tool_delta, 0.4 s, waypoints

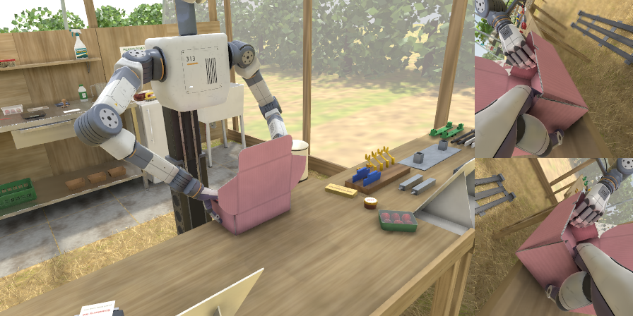R -99 643 1051, 30 91 -29, 77 -5 64, 4, tips 15 39 123, 21 58 124, 4 57 124, -13 57 119, -28 57 109. L 94 645 1208, 17 94 -31, 80 6 60, 16, tips 14 -34 123, 21 -64 125, 4 -65 124, -13 -65 121, -27 -65 109. Base. Camera 669, -2 36 93, 100 7 0

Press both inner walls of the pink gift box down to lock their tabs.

R502499505500501500496t502520491i499487495m500494498r501496498l500499499 L496502500505491498484t503477491i500516496m500509498r500503499l500503500 B500500500
